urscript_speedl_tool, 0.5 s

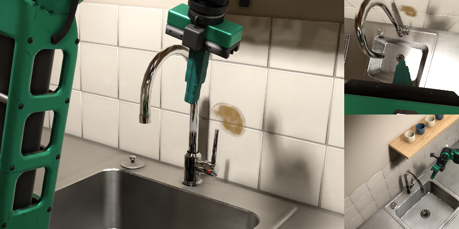R 45 234 943, -9 93 34, 83 26 -49, 0. Camera 688, 1 28 96, 100 -2 0

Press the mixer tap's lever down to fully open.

speedl(in_tool([0.129, 0.085, 0.074, 0.16, 0.19, -0.06]), a=5)
rq_move(255)
